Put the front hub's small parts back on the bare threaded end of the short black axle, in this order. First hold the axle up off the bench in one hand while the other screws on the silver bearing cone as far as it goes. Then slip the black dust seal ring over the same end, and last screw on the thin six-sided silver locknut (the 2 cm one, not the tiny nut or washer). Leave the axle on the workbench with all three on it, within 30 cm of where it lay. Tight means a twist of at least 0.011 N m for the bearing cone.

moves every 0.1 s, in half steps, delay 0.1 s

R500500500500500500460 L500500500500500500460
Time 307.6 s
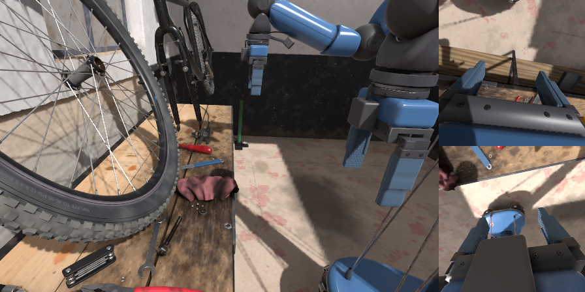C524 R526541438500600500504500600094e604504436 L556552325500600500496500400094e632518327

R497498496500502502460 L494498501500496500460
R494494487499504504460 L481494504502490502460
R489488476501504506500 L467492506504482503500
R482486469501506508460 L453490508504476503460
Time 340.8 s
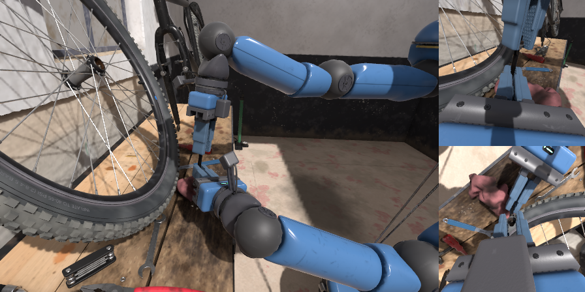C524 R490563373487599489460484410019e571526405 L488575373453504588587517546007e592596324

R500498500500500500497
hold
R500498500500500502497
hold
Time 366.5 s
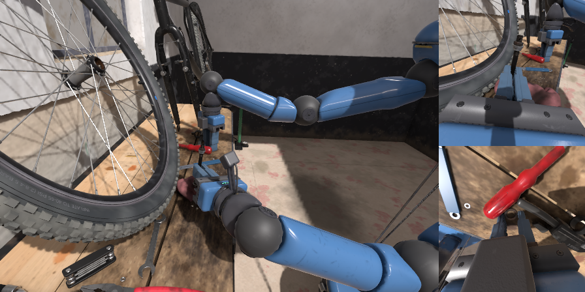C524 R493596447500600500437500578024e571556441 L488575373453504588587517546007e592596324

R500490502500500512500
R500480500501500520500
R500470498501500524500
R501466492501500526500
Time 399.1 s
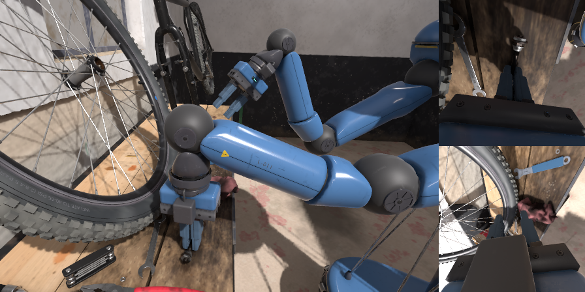C524 R501549406435573480571568519033e580574424 L488594334500600500598500481007e566555331

hold
L500502500498500500515
hold
hold
hold
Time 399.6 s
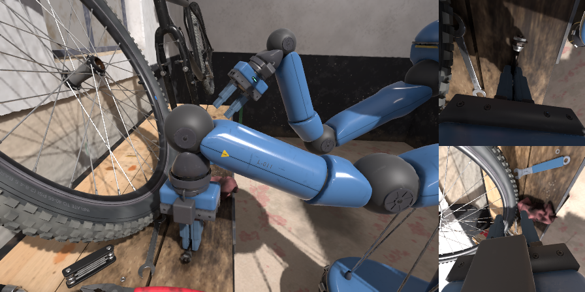C524 R501549406435573480571568519033e580574424 L488594334500600500598500481007e565555331

hold
hold
L500494500
L502488500
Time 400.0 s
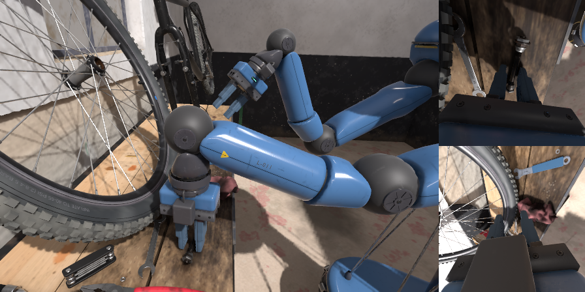C524 R500549406435573480571568519033e580574424 L488594334500600500598500481022e566555331

L502482500502500502500
L502478500501500508500
L502476500500500514518
L504478503501500520500
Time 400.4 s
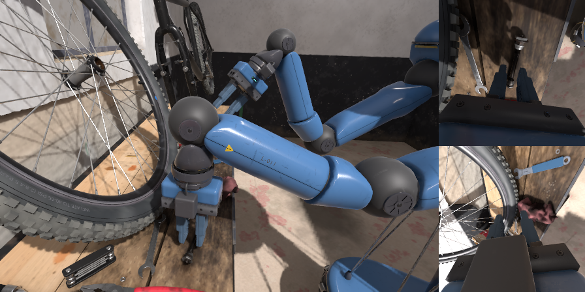C524 R500549406435573480571568519033e580574424 L488590334496600500598504481022e566556331

L507480505502500529500
L509482505502500533500
L511478506501500534500
L515468508503500535500
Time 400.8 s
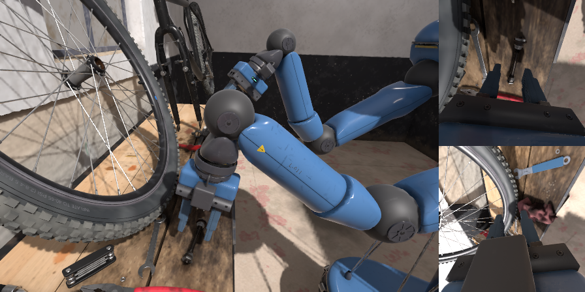C524 R500549406435573480571568519033e580574424 L490586335474597501595526481040e572570331

L521458511503500535500
L527450512502500533500
L527452512503500527500
L521458511502500518500
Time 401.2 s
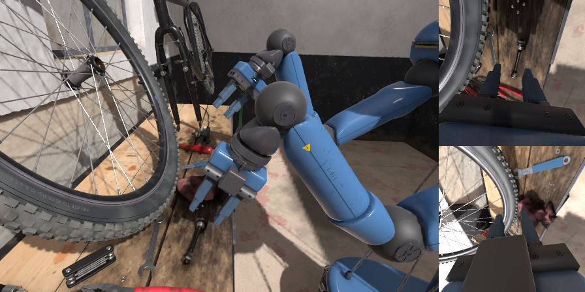C524 R500549406435573480571568519033e580574424 L495576337450587503585550482040e579581332

L513472508501500510500
L505488505501500504500
hold
hold
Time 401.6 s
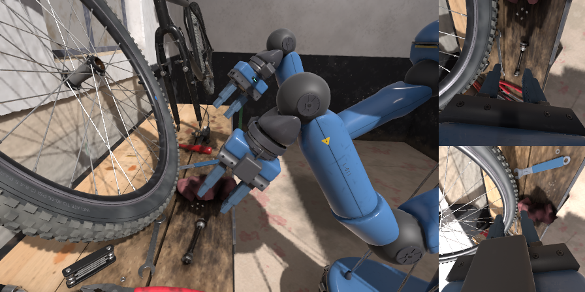C524 R500549406435573480571568519033e580574424 L497571339444583504581556482040e581584332

hold
hold
hold
hold
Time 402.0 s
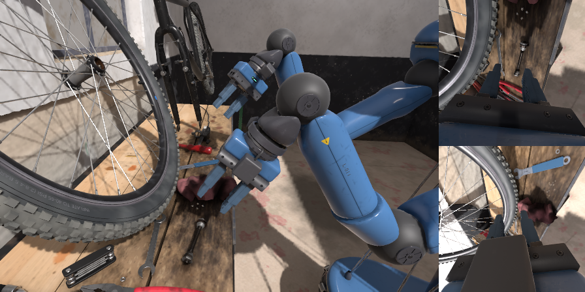C524 R500549406435573480571568519033e580574424 L497571339444583504581556482040e581584332

hold
hold
hold
hold
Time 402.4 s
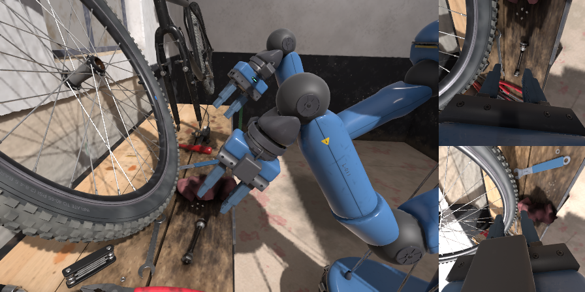C524 R500549406435573480571568519033e580574424 L497571339444583504581556482040e581584332

done
